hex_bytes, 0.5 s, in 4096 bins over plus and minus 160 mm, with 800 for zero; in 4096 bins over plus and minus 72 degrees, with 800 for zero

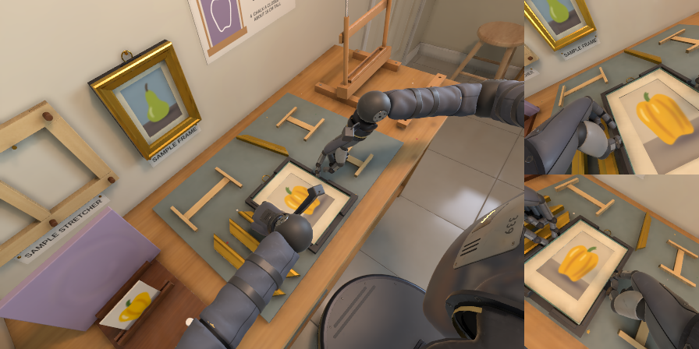R 152 642 451, 15 89 -43, -77 38 51, 0, tips 33 78 94, 31 109 122, 5 40 64, -10 37 58, -22 38 55. L -31 658 320, 17 97 19, 76 0 -66, 6, tips 15 -31 124, 15 -61 125, 6 -44 72, -10 -40 65, -21 -39 58. Base. Camera 691, -9 80 59, 99 11 0

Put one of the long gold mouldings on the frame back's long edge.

8467706B3800800800FFF8008008007E48087FE800800800800800800800800800832803692800800800EAC7FD8108008047EA8048017FF81780180080E800800800800800800
